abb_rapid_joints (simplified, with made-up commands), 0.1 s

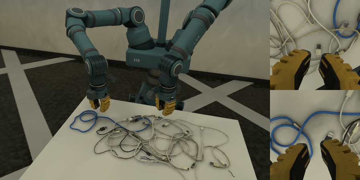R joints 36 71 56 87 -82 73 -120, 617 -181 95, 0 0 -100, 26 96 0, 19. L joints -2 54 9 92 -40 45 -9, 591 89 118, 0 0 -100, -74 -67 0, 16. Torso joints 106. Camera 1243 103 611, -83 -18 -53, -23 97 3
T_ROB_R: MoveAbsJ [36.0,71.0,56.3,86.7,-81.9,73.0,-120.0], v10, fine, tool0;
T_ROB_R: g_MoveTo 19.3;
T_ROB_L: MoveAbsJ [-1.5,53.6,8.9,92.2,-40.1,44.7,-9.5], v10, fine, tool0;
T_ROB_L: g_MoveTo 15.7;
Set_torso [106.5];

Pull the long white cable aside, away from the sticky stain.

T_ROB_R: MoveAbsJ [34.4,72.1,56.6,87.7,-82.9,73.4,-120.8], v200, fine, tool0;
T_ROB_R: g_MoveTo 17.6;
T_ROB_L: MoveAbsJ [-1.6,53.5,8.9,92.2,-40.1,45.0,-9.5], v20, fine, tool0;
T_ROB_L: g_MoveTo 14.0;
Set_torso [105.4];
